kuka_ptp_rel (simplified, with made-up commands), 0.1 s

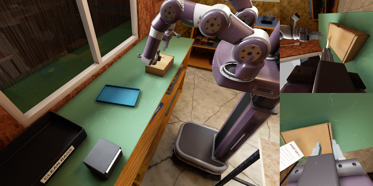R joints 9 39 23 88 2 22 -7, 510 -258 139, 14 -1 -99, -8 -100 0, 38. L joints -5 63 7 92 -88 -66 -78, 498 -52 174, 7 -92 -38, 11 39 -91, 0. Torso joints 808. Base. Camera 203 791 648, 34 -65 -68, -90 -44 -4

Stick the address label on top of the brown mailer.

L: PTP_REL {A1 -2.83, A2 2.23, A3 -1.45, A4 -3.84, A5 -0.77, A6 0.40, A7 5.21}
L: GRIP(0.0)
